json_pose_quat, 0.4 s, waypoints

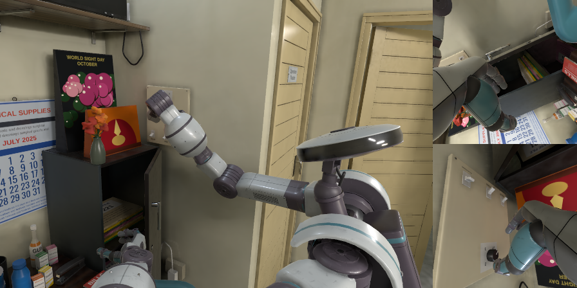R 932 -313 1516, 41 -85 31, 60 0 -80, 44, tips 22 15 153, 22 105 154, 8 55 93. L 749 176 1094, 98 0 -20, 0 100 1, 70, tips 21 -13 153, 30 -103 155, 6 -103 154. Camera 64 792 1678, 44 -86 -24, -88 -46 5
{"right": {"position": [0.932, -0.313, 1.516], "rotation": [0.398, 0.037, 0.584, -0.707], "gripper": 0.044, "thumb": [0.022, 0.015, 0.153], "index": [0.022, 0.105, 0.154], "middle": [0.008, 0.055, 0.093]}, "left": {"position": [0.749, 0.176, 1.094], "rotation": [0.631, 0.003, 0.776, 0.001], "gripper": 0.070, "thumb": [0.021, -0.013, 0.153], "index": [0.030, -0.103, 0.155], "middle": [0.006, -0.103, 0.154]}}

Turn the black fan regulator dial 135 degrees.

{"right": {"position": [0.959, -0.357, 1.538], "rotation": [0.365, 0.074, 0.608, -0.701], "gripper": 0.022, "thumb": [0.022, 0.030, 0.153], "index": [0.023, 0.087, 0.154]}, "left": {"position": [0.748, 0.176, 1.094], "gripper": 0.071, "thumb": [0.021, -0.012, 0.154]}}
